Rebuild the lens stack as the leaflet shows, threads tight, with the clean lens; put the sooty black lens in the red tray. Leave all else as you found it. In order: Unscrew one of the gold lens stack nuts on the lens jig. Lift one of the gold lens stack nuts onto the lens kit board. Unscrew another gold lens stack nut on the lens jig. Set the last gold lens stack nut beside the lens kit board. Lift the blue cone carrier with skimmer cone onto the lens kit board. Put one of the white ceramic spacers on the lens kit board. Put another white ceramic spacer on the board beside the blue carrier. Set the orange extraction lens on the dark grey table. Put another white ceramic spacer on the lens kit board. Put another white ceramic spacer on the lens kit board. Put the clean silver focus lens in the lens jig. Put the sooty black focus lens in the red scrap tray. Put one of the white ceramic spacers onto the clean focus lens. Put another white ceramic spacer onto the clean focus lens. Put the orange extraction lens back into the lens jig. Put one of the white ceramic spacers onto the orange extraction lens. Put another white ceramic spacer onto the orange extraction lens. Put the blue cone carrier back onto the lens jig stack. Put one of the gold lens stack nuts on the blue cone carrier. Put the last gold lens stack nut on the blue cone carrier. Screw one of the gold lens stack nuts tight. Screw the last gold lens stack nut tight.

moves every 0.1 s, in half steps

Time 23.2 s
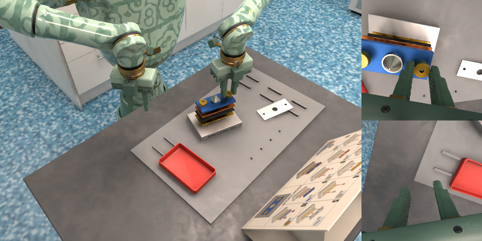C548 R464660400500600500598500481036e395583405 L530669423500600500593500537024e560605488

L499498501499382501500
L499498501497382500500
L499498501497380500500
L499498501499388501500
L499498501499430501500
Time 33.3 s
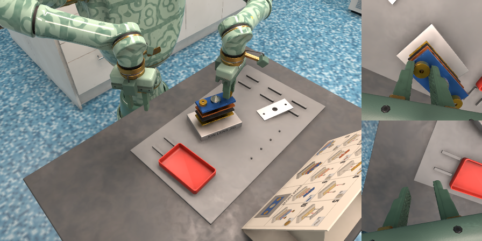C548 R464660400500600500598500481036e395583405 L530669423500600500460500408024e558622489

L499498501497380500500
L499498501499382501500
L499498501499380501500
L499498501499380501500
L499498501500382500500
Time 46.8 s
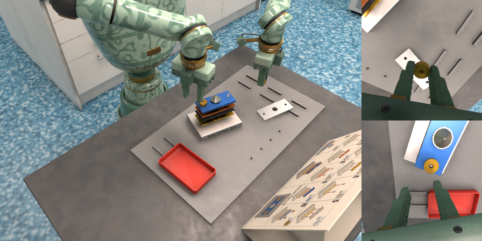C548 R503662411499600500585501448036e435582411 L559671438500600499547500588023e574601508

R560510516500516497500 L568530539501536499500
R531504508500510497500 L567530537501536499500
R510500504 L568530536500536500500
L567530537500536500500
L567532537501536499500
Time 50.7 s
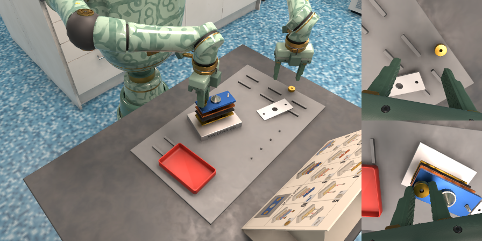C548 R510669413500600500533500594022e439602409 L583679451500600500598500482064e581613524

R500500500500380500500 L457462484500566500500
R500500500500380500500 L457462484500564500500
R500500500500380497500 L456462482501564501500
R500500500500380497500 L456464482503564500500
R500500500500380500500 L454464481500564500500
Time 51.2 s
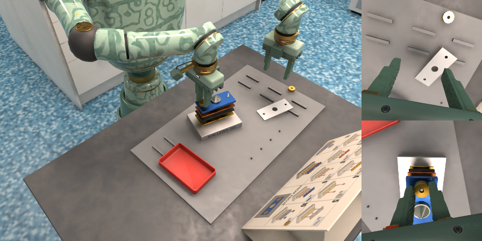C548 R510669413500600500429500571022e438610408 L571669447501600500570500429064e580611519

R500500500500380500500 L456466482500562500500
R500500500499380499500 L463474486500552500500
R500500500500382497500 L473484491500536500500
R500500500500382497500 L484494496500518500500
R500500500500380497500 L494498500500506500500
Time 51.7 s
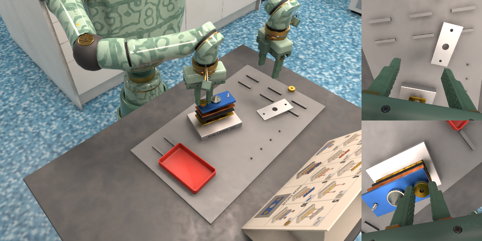C548 R510669413499600500406499467022e439618409 L564664444501600499541499409064e578610515

R500500500500380497500
R500500500500380497500 L500498500
R500500500500382497500
R500500500500380497500
R499500499500380497500
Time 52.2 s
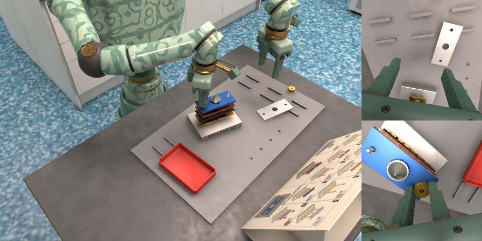C548 R510669413499600500489500401022e439625411 L564664444500600499541499409064e578610515

R499500499499390499500
R499500499500430500500
R499500499500474500500
hold
hold
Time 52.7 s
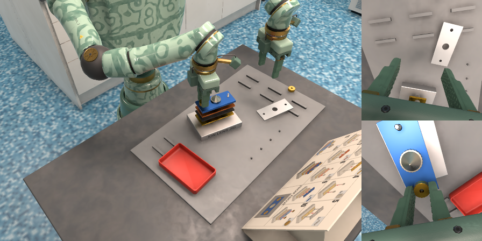C548 R510669413500600500531500405022e440629413 L564664444500600499541499409064e578610515

R499500499500550500510
R499500499500600500508
R499500501500620500500
R500498503500622500500
R500498503501620501500
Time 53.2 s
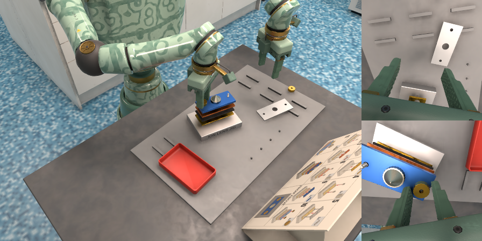C548 R510669413500600500442500418030e439623410 L564664444500600499541499409064e578610515

R499498501501618501500
R499500499500618500500e496478493
R500500500500620500500
R499498501500620500500
R499498501501618501500
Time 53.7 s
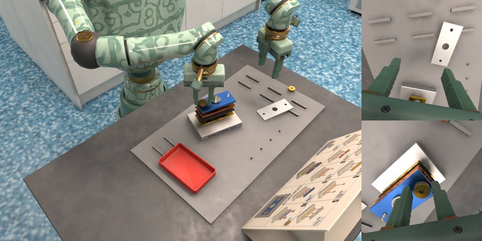C548 R510669413500600500401500516030e438615409 L564664444500600499541499409064e578610515

R499498501501620501500
R501498501501620501500
R500498500500618500500
R499498501500618500500
R499498501501618501500
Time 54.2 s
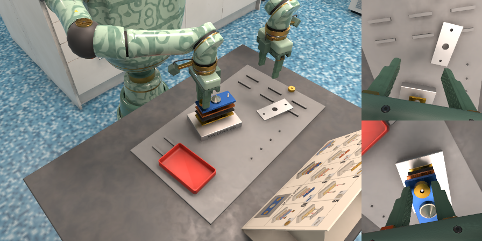C548 R510669413500600500462500592030e438607408 L564664444500600499541499409064e578610515

R499500501501618501500
R499500501500620500500
R499498501500620500500
R499498501501618501500
R500498500501618501500
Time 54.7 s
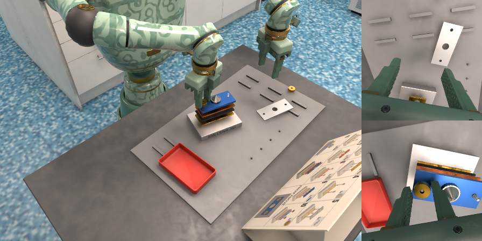C548 R510669413500600500575500567030e440599409 L564664444500600499541499409064e578610515

R500498500500620500500
R500498500500618500500
R499498501500620500500
R499498501500602500489
R500500503500518500500
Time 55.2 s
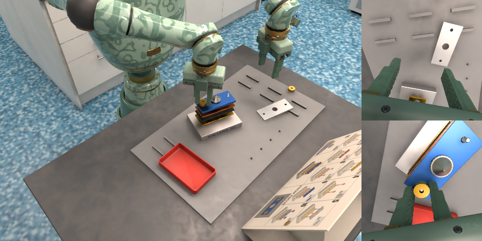C548 R510669413500600500597500475024e442590412 L564664444500600499541499409064e578610515

R499500501500430500500
R499500501500388500500
R499500501500378500495e493532490
R499500501501378499500
R499500501501378499500 L499500501
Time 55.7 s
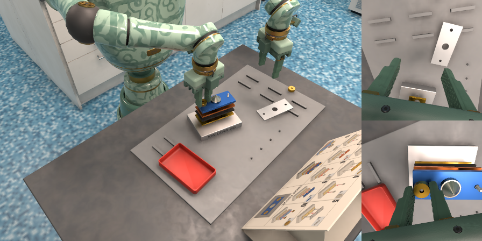C548 R510669413500600500571500570024e440597410 L564664444500600499541499409064e578610515

R499500501500380500500
R499500501500382500500
R499500501500380500500
R499500501501378499500 L499498501
R499500501501382499500
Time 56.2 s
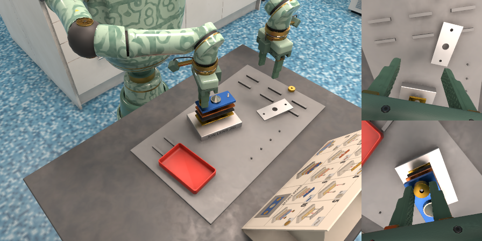C548 R510669413500600500467500594024e439607409 L564664444500600499541499409064e578610515

R499500501499382499500
R499500501499380499500
R500500500499380499500
R500500500500380500500
R500500500500380500500
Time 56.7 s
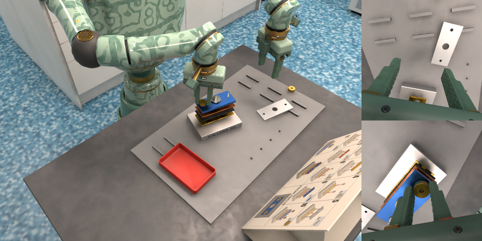C548 R510669413499600500401499511024e439615409 L564664444500600499541499409064e578610515

R500500500500382497500
R500500500500380497500
R500500500500380497500
R500500500499380499500
R500500500499382499500
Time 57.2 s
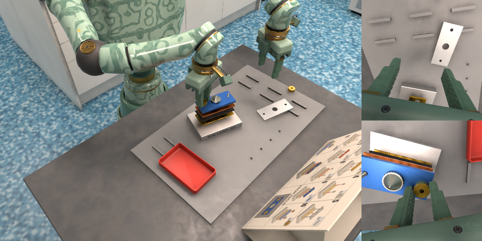C548 R510669413499600500437499422024e439623411 L564664444500600499541499409064e578610515

R500500500501380499500
R500500500501382499500
R500500500500390497500
R500500500499430499500
R500500500500476500500
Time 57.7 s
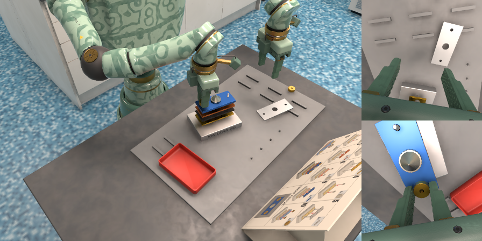C548 R510669413500600500529500404024e440629413 L564664444500600499541499409064e578610515

R500500500500496500500
hold
R500500500500508500510
R500500500500550500506
R500500500500594500500
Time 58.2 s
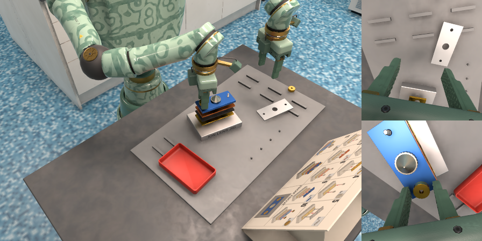C548 R510669413500600500516500401034e440628412 L564664444500600499541499409064e578610515

R499498501500616500500
R499498501500618500500
R499498501500620500500
R499498501501620501500
R499498501501618501500
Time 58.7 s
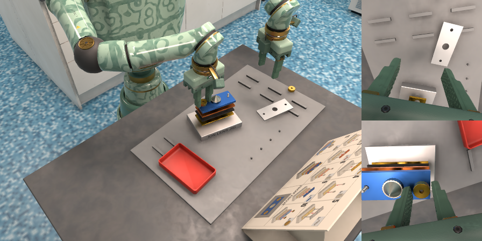C548 R510669413500600500413500451030e439620410 L564664444500600499541499409064e578610515

R500498500500620500500
R500498500500618500500
R499498501500620500500
R499498501501620501500
R500498503501620501500
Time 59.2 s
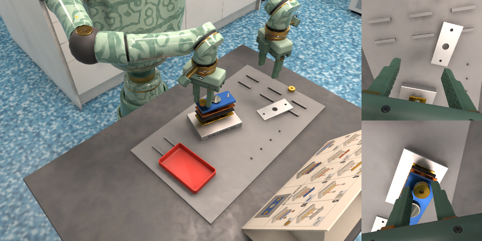C548 R510669413500600500418500558030e438612408 L564664444500600499541499409064e578610515

R501498501500620500500
R500500500500618500500
R499500501501618501500
R499498501501620501500
R499498501500620500500
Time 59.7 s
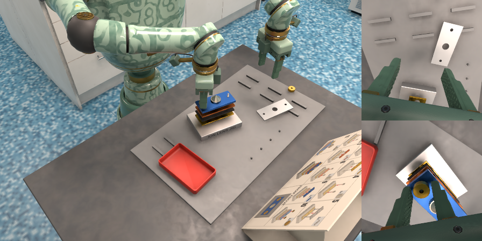C548 R510669413500600500516500599030e439604409 L564664444500600499541499409064e578610515

R499498501500620500500
R499498501500620500500
R500498500500618500500
R500498500501618501500
R500498500501620501500
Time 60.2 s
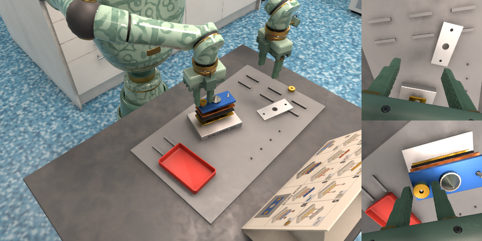C548 R510669413499600500592501539030e441595411 L564664444500600499541499409064e578610515

R499498501500620500500
R499498501500602500489
R499498501500518500500
R500500500500430500500
R500500500500388500500
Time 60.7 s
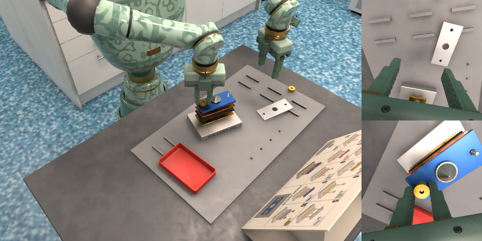C548 R510669413499600500599501510024e442592412 L564664444500600499541499409064e578610515

R500500500500380497500
R500500500500378497500
R500500500500380500500
R500500500500380500500
R500500500500380497500
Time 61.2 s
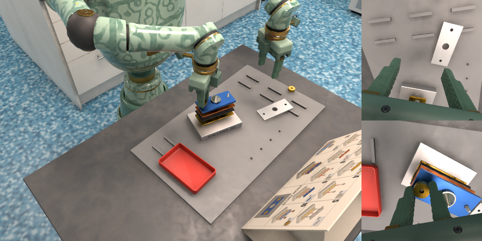C548 R510669413499600500543501590023e440602409 L564664444500600499541499409064e578610515

R500500500500382497500e496526496
R500500500500380500500
R499500501500380500500
R499500501499380499500
R499500501500382497500
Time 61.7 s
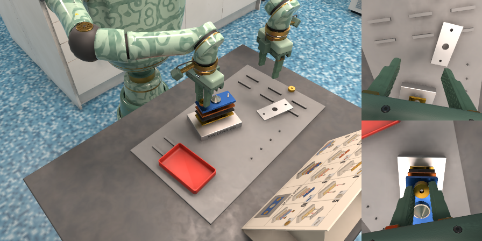C548 R510669413500600500429500570023e438610408 L564664444500600499541499409064e578610515

R500500500501382499500
R500500500499382499500
R500500500499380499500
R500500500499380499500
R500500500499380499500
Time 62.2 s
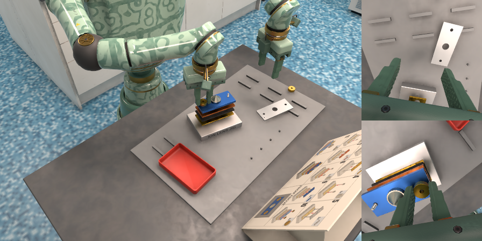C548 R510669413499600500406499467023e439618409 L564664444500600499541499409064e578610515

R499500501500382497500
R499500501501382499500
R499500501500382500500
R500500500499380499500
R500500500500380497500
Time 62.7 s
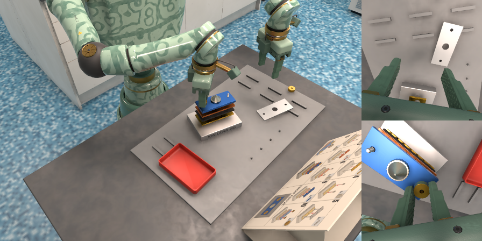C548 R510669413499600500489500401023e439625411 L564664444500600499541499409064e578610515

R500500500501388499500
R500500500500430500500
R500500500500476500500
hold
hold
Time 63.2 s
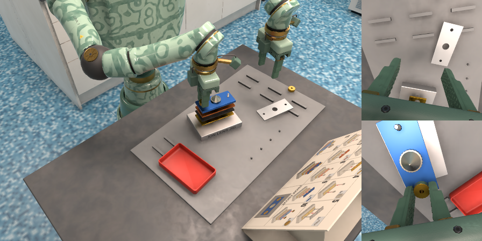C548 R510669413499600500531500405023e440628413 L564664444500600499541499409064e578610515

R499500501500550500510
R499500501500600500507
R500500500500618500500
R500498500500618500500e497478492
R499498501500620500500
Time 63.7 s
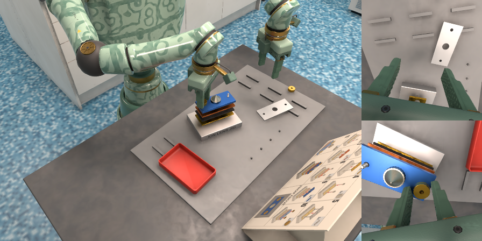C548 R510669413500600500443500418030e439623411 L564664444500600499541499409064e578610515

R499498501501620501500
R500498500501620501500
R499498501500618500500
R499498501500618500500
R499498501501618501500
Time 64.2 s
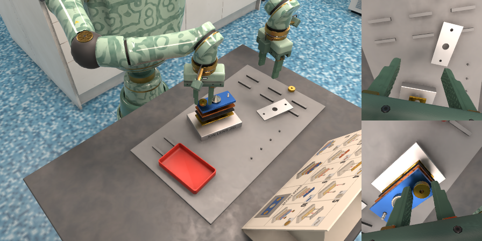C548 R510669413500600500401500516030e438616409 L564664444500600499541499409064e578610515

R500498500501620501500
R500498500500618500500
R499498501499620501500
R499500501501620501500
R499500501501620501500
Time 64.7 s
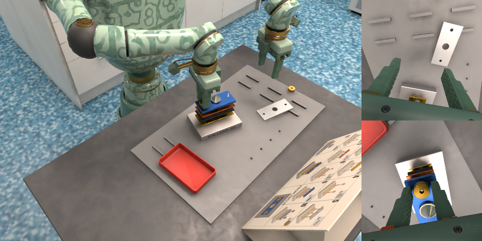C548 R510669413500600500472500596030e439607408 L564664444500600499541499409064e578610515

R499498501500618500500
R500498500500620500500
R500498500500618500500
R499498501501620501500
R499498501501620501500
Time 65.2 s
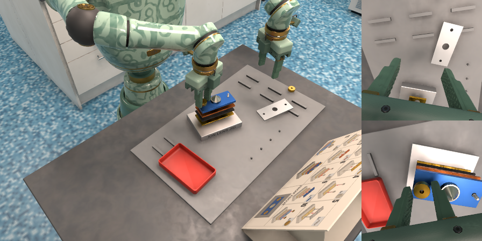C548 R510669413499600500575500566030e440599410 L564664444500600499541499409064e578610515

R499498501500618500500
R500498500500618500500
R500498500500618500500
R499498501500602500490
R499498501500520500500
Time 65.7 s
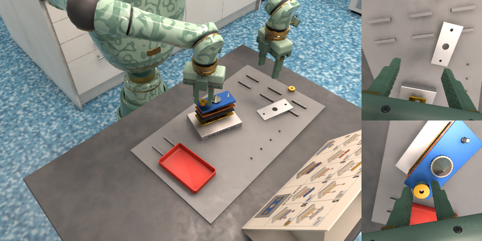C548 R510669413499600500597501475024e442590412 L564664444500600499541499409064e578610515

R499500501500430500500
R499500501501388499500
R499500501501378499500
R500500500499378499495e491528492
R500500500499380499500
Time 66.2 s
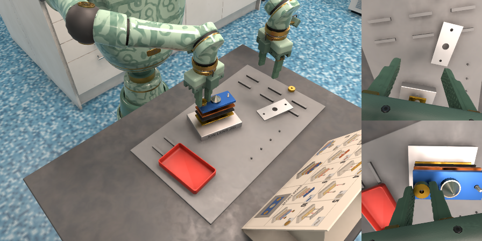C548 R510669413500600500571500571024e440598410 L564664444500600499541499409064e578610515

R500500500500380500500
R499500501500382500500
R499500501501382499500
R499500501501380499500
R499500501499382499500
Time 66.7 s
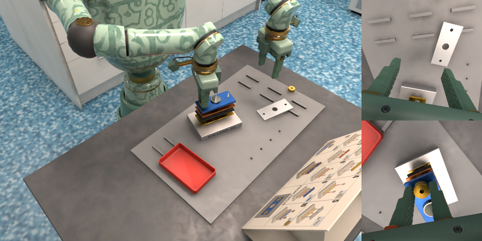C548 R510669413500600500467500594024e439607408 L564664444500600499541499409064e578610515

R500500500499382499500
R500500500500380500500
R500500500500380500500
R500500500499380499500
R499500501500380497500
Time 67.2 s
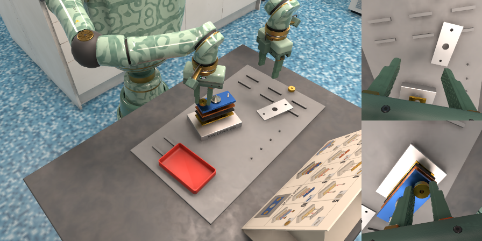C548 R510669413499600500401499511024e438615409 L564664444500600499541499409064e578610515

R499500501501380499500
R499500501500380500500
R500500500499382499500
R500500500500380497500
R500500500500380497500
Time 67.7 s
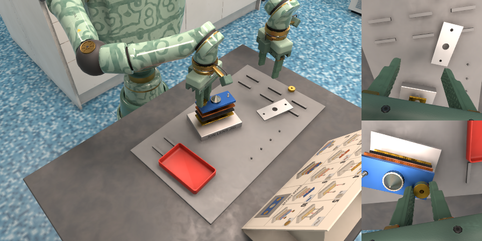C548 R510669413500600500447500415024e439623410 L564664444500600499541499409064e578610515

R499500501499382499500
R499500501500380500500
R499500501500390500500
R500500500501432499500
R500500500501476499500
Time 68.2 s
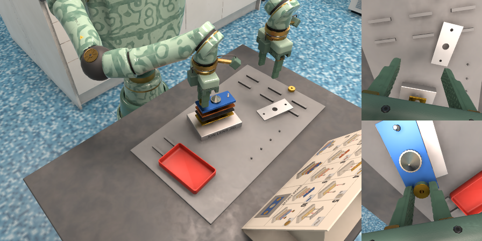C548 R510669413500600500530500405024e440629413 L564664444500600499541499409064e578610515

R500500500500496500500
hold
R499500501500508500510
R499500501500550500506
R500500500500594500500
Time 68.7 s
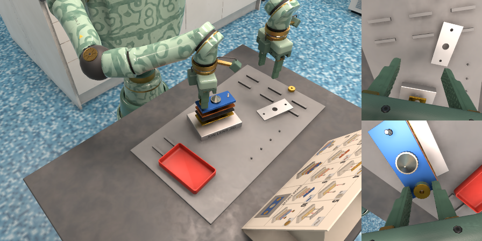C548 R510669413500600500506500400030e440628412 L564664444500600500541499409064e578610515

R500498500500616500500
R499498501500620500500
R499498501501620501500
R499498501501620501500
R500498500500620500500
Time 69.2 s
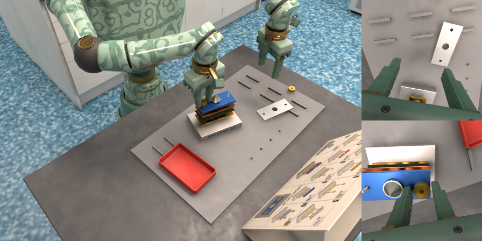C548 R510669413500600500418500442030e439620410 L564664444500600499541499409064e578610515

R499498501500618500500
R499498501501618501500
R499498501501620501500e500476497
R500498500500618500500
R500498500500618500500
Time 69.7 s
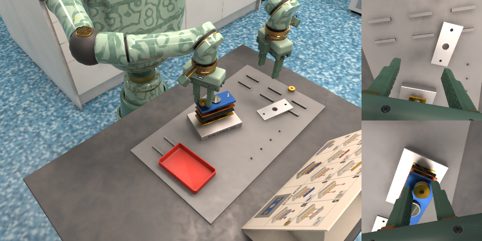C548 R510669413500600500418500558030e438612408 L564664444500600500541499409064e578610515

R499498501501618501500
R499500501501618501500
R499500501501620501500
R500498500500620500500
R500498500500618500500
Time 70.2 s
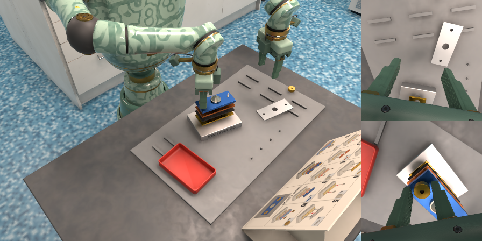C548 R510669413500600500517500599030e439604409 L564664444500600499541499409064e578610515

R499498501501618501500
R499498501501618501500
R499498501500618500500
R499498501500618500500
R500498500500618500500
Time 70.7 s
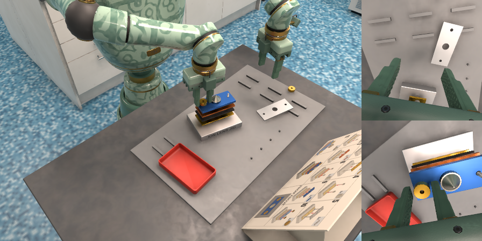C548 R510669413500600500592500539030e440595410 L564664444500600499541499409064e578610515

R500498500500620500500
R499500501500602500490
R499500501500520500500
R499498501500430500500
R500498500500388500500e493528490
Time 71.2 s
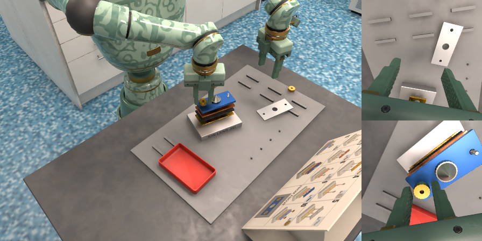C548 R510669413500600500599500511029e441593411 L564664444500600499541499409064e578610515

R500498500500380500500
R500498500500382500500
R500498500500382500500
R500498500501382499496
R500498500501380499500
